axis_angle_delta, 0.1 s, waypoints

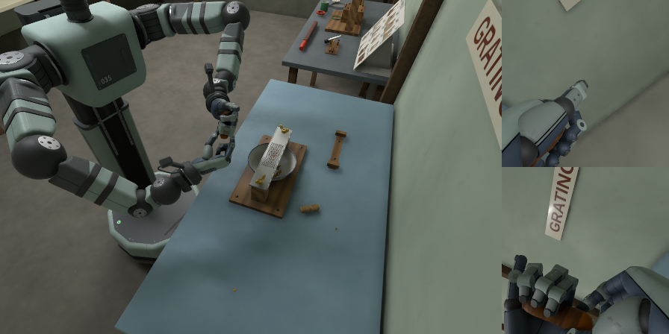R 566 -5 284, -29 85 45, 91 39 -14, 9, tips 13 25 105, 13 54 105, 5 37 54, -9 36 48. L 564 -42 340, 17 -96 22, -99 -15 8, 0, tips 54 -80 67, 19 -47 69, 4 -47 72, -10 -45 70. Base. Camera 918 -396 751, -38 54 -75, 81 58 1

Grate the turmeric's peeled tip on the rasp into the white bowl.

right position: 0.1 0.1 0.0; rotation: -0.83 0.56 0.03 0.9; gripper: 0.0; thumb: 0.1 0.6 -0.1; index: 0.1 -0.6 -0.1; middle: 0.0 0.0 0.0; ring: 0.0 0.0 0.0
left position: 0.1 0.0 0.0; thumb: 0.0 -0.1 -0.1; index: 0.0 0.3 -0.6; middle: 0.0 0.4 -0.7; ring: 0.0 -0.2 0.5
base: 0.1 0.0 0.0
